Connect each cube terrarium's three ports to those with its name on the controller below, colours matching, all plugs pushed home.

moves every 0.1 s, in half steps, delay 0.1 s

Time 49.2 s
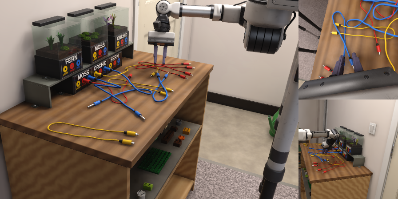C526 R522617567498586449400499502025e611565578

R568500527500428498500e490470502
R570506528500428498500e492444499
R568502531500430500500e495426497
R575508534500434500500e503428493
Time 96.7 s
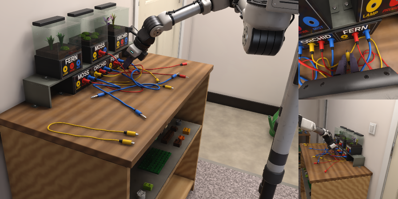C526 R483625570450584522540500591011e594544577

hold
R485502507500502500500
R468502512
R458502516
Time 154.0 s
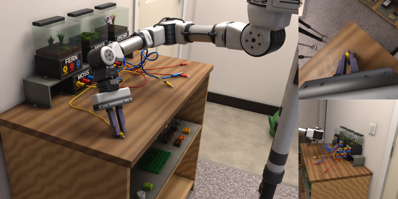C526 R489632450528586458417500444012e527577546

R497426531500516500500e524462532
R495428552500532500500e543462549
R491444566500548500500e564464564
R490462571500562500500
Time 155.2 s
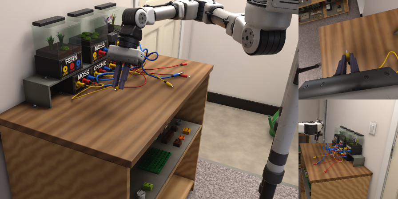C526 R484608484478586455410500544012e562558573

R491482577502570500500e555452511
R491484577502570500500e545450504
R492486579500572500500e541452501
R494488580500572500500e534458498
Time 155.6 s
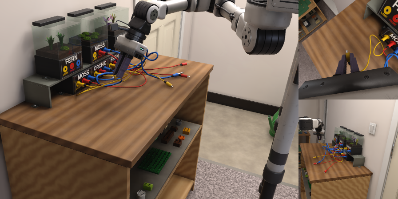C526 R482605499459586471441500581012e573550576

R494488582500570500500e528458495
R496490582500570500500e519460493
R496490582500572500500
R495492584500570500500
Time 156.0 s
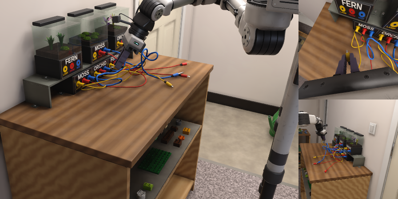C526 R480602515450586493486500599012e579542575

R491496587500566500500
R485502588502556500500e493486495
R478508581502540500500e487496496
R473514566500524500500e487504498
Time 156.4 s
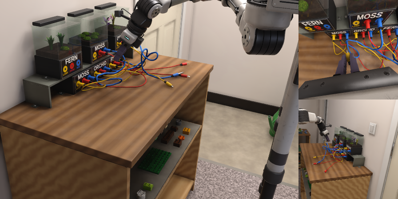C526 R478602532452587515530500595012e579538574

R473518543500512500500
R478514524
R482506511
R489502506
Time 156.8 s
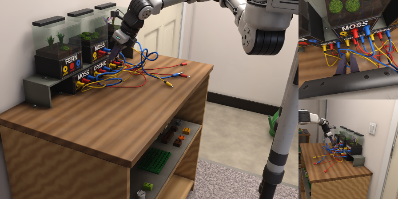C526 R473604542454587521541500591012e577539574

R494500501
R498500500
hold
hold
R483498507500502500500
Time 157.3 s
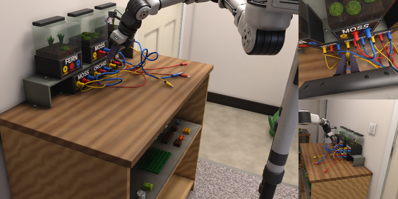C526 R471605543454586521541500591012e576540574

R464498514500504500500
R454500518
R460500517e473504495
R470498513e481500495
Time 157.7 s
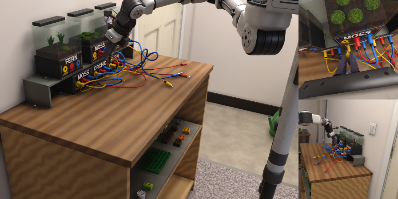C526 R465605545455587521542500591012e571541573

R477498510e485500497
R481500507e487506498
R485500509e489504498
R487500506e491502497
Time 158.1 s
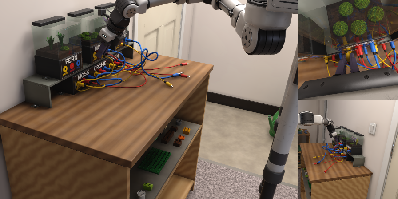C526 R460604547455587521542500591012e568542572

R485500509e491500497
R481498509
R477498510
R479500510
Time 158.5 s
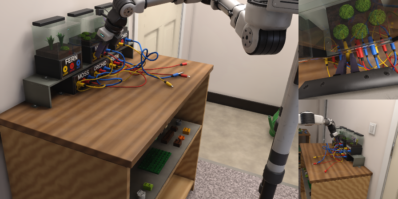C526 R459604548456587521542500591012e566542572

hold
R492498503501500506500
R500500500
hold
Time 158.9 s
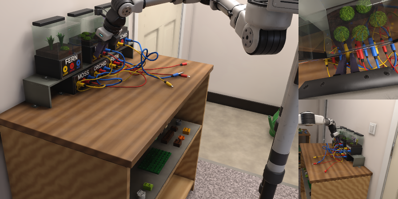C526 R458605548456587521543500591012e565542572

R500498500
hold
hold
R500498500500500500513
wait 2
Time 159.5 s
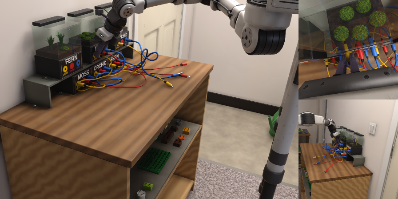C526 R458605548455587521542500591012e566542572

hold
hold
hold
R506494497
R513478494
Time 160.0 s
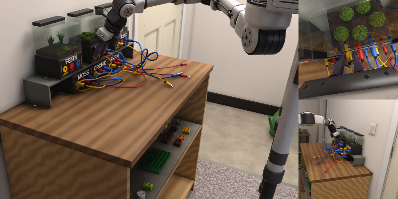C526 R458604548455587521542500591025e566542572

R535468492500494500500e535478504
R559466492500482500500e567478511
R574476493500464500500e590492517
R572488493500446498500e597514520
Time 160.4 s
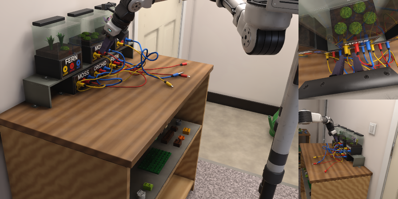C526 R466598547453586518535500594025e573539573

R564498493498434498500e593534518
R555502492498428498500e578546515
R551504491498426498500e567552513
R551504491500424498500
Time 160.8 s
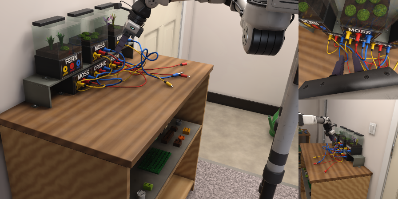C526 R479598546451587495491500600025e592544577

R554506493502424498500
R554508495502426498500
R554510495500426498500e519550503
R554512495500424498500e511542502
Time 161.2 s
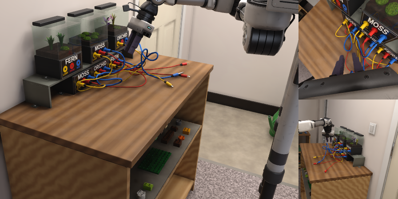C526 R490599545460587473443500582025e600555579

R554514497502424498500
R554518497502426498500
R554524497502426498500e492526501
R553524499502426500500e486522500
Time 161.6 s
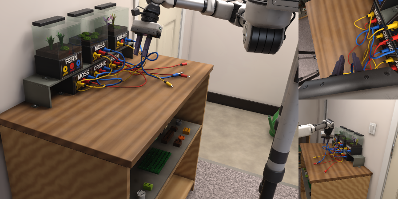C526 R501602544479588457410500544025e601564579

R553524501502426500500e484514501
R551522501502426500500e484512501
R551530503502426500500e484512501
R549528504502424500500e484508501
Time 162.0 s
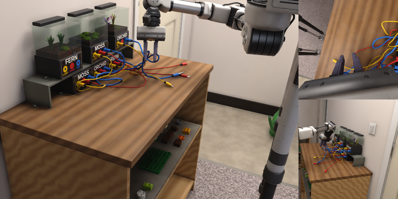C526 R511607544502589454400500494025e599567579

R550530505502426500500e484484501
R547530504502426500500e486458502
R546534506502428500500
R546538508500428500500e492446499
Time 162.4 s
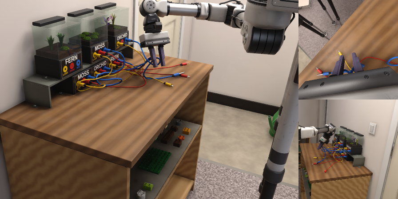C526 R521613545524589462416500446025e596565579

R544544508500438502500e498456498
R542546507502452502500e506478499
R531546503500470502500e510514500
R517540503500484500500
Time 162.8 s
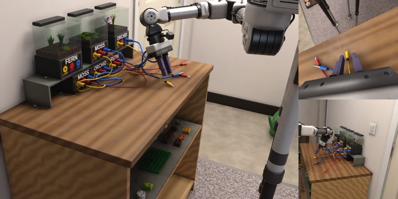C526 R529622547536590475443500418025e596559579

R508528501
R502514500
hold
hold
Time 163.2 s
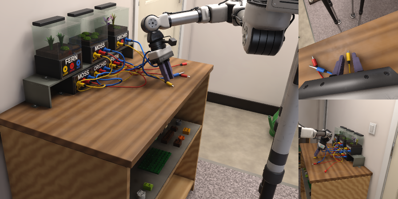C526 R531627547537590477447500415025e596561579

hold
R498506500500510500500
R496514503500518500500
R497516505500516500500
R498514502500508500500
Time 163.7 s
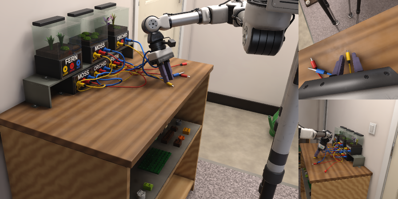C526 R531629547535590474441500420025e597562579

R500514500
R500514500500502500475
hold
hold
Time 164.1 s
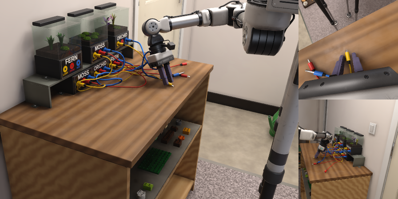C526 R530631548535590473439500421025e598564579

hold
hold
hold
R500498500
R500482498
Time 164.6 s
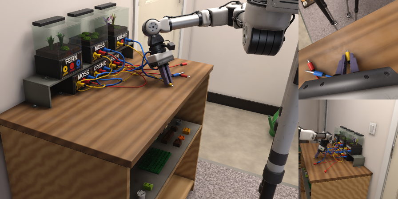C526 R530631548534590473438500421011e598564579

R495462495
R476444480500512500500e480472500
R455440463498526498500e465472500
R443448451498544498500e467478500
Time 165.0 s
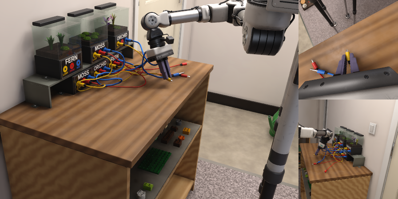C526 R528623545533590472435500424011e597561579

R440464450498556498500e478490500
R443474453496566499500e492494499
R443478455496570499500e500496500
R446482459496572499500e504496499
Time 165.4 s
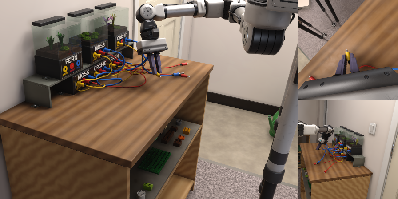C526 R516616535521589459411500455011e592558579

R444482459496572499500e510492500
R444484461496574501500e514486500
R444484461496574501500e510482498
R444484461496572501500e510474498
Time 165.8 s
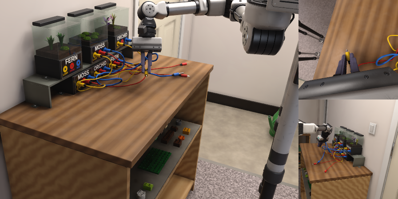C526 R505612527498587451400500504011e593556579

R442484461494572503500e501468496
R443486463496572503500e497456494
R443486467496572503500e488440490
R443486467496572503500e477422484
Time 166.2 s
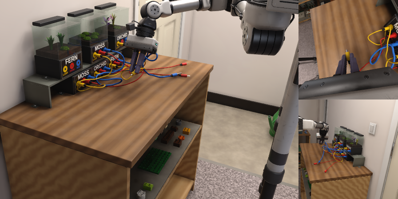C526 R494609519474586456414500551011e593550578

R444486469497572505500e468428481
R444488471499572504500e456436479
R446488473499572504500e443450477
R446486473499572504500e430486486
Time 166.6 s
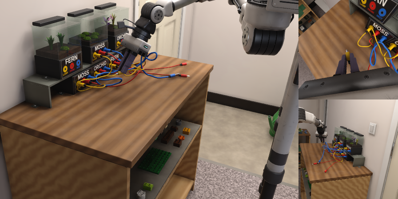C526 R483607513454584473448500586011e586536574

R446486473497572505500e422520493
R445488475499574506500e406544494
R445490477499574506500e393530478
R441488474501572506500
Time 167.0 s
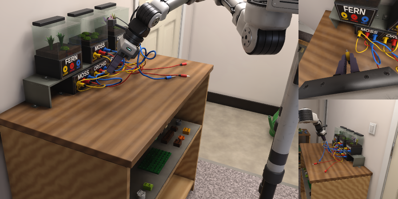C526 R472604507444583497495500600012e571537572

R438490472501566506500
R436494473501552504500
R437498475500538502500
R447504485500520502500e440502458
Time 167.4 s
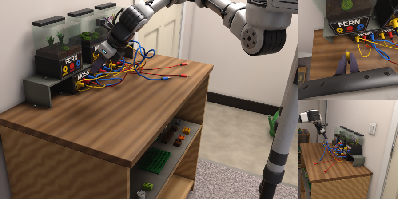C526 R460603502445581520535500594012e548538562

R458508493500508502500
R472508503
R483504505
hold
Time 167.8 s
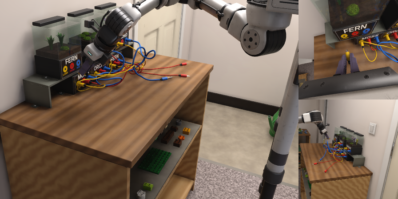C526 R452604500446581524541500591012e539539556

hold
R500500500
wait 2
R483498507499502496500
R468498514497504492500
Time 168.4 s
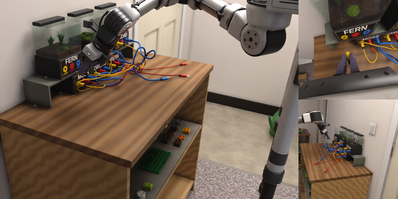C526 R452604501446581524541500591012e539540556

R458498517497504492500
R462500517e486504490
R470498513e490500492
R475498510e493498493
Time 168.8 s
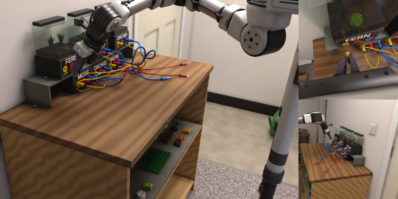C526 R445604504450583524543500590012e536541554

R481500507
R485500507
R487500506
R483500509
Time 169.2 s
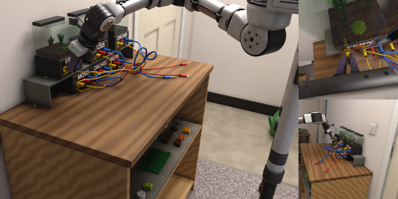C526 R441604505450583523542500591012e535541553

R477500510
R477500510
R481500507501500504500
R485500507
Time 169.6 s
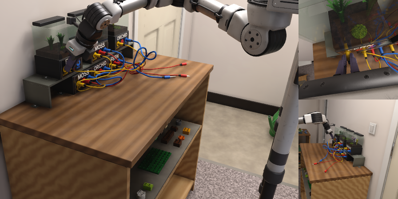C526 R439604506451584523542499591011e534542552

R492500503
R498500500
R500500500
hold
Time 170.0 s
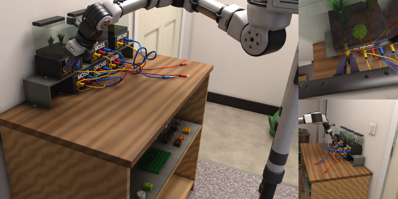C526 R439604506450584524543500590011e534542552

hold
R500500500500500500513
hold
hold
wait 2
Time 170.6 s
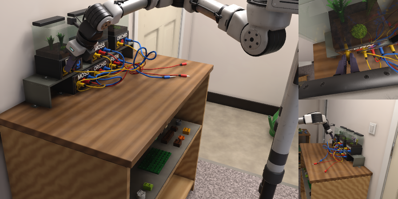C526 R439604506450583524542500591016e534542552

R500500500
R502498500
R511484496
R527470493e517476507
R558464494500494500500e541468523
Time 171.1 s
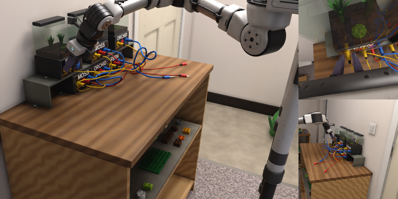C526 R440603506450583524543500591024e535542553

R585468497500484500500e566470541
R599478499500468500500e589480555
R598488501500454498500e602494561
R588496503499442496500e608508560
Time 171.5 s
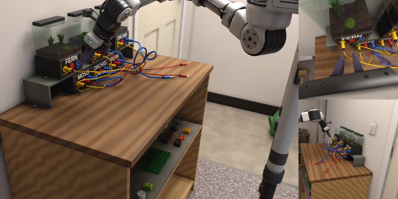C526 R455597505447583518532500595024e546536560

R580498502499436496500e609520556
R574500503500432498500e608528548
R572500504498432498500e605534540
R572502506499430496500e598546536
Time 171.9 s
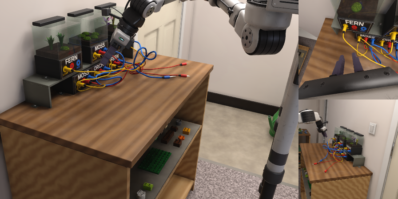C526 R471596506445584496491499600024e567539571

R572502508499430496500e586554528
R571504512500430498500e577562521
R572504516500430498500e566566515
R570506518500430498500e555568511
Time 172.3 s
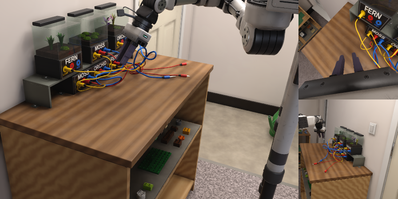C526 R486596508454584471447500585024e585549578

R571506522502430498500e541558505
R570508526502430498500
R570508530502430498500
R569508533502428498500e518538501
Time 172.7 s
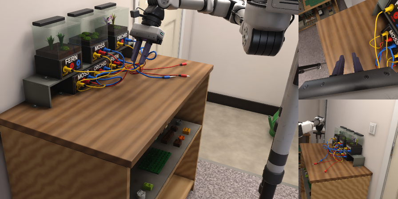C526 R500597513473585454414500551024e595561579

R567508537502428498500e510528500
R564510542502430498500e502516500
R561514548502430498500e500518500
R558510553502430500500e494510499
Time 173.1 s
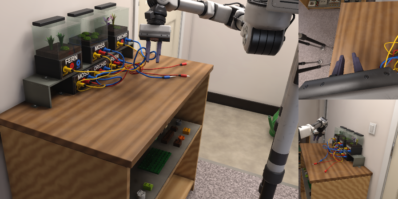C526 R513599520497585448400500505024e598568579

R556512555502430500500e496490501
R551514558504430499500e496450503
R546512565504430499500e500414500
R540512566502430500500e497400496
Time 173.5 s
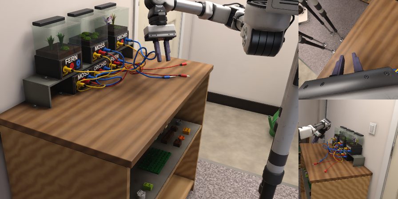C526 R524601531521586453409499458024e598566579

R536516569502430500500e490408492
R529518570502430500500e484412489
R523524571502430502500e478432488
R515530573500432502500e476444488
